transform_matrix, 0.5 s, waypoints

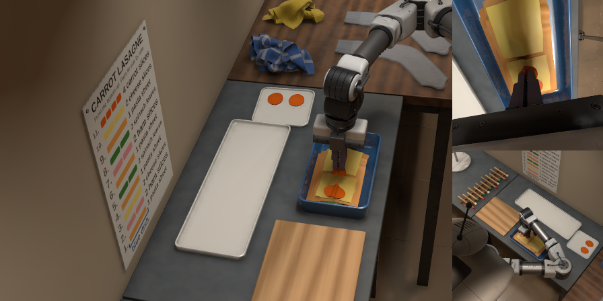R 600 55 878, 2 -2 -100, -100 0 -2, 3. Base. Camera 403 1284 1980, 27 -72 -64, -96 -28 -9
matrix: 0.002 -1.000 0.017 0.600 -1.000 -0.002 -0.018 0.055 0.018 -0.017 -1.000 0.878; gripper: 0.003
base: 0.000 0.000 0.000

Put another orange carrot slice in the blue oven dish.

matrix: 0.000 -1.000 0.016 0.600 -1.000 -0.001 -0.018 0.056 0.018 -0.016 -1.000 0.836
